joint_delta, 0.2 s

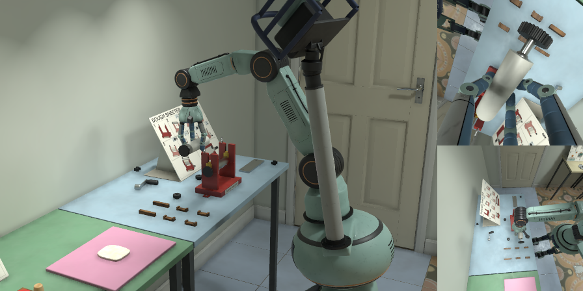R joints 16 15 84 3 75 -7, 461 -125 230, -6 2 -100, 98 -17 -7, 33, tips 0 -39 154, 14 10 147, -15 10 148. Torso joints 191. Base. Camera -243 1690 835, 30 -91 -30, -95 -31 -1

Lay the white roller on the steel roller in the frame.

R574444557530419416485t500512498i497494498m503492497
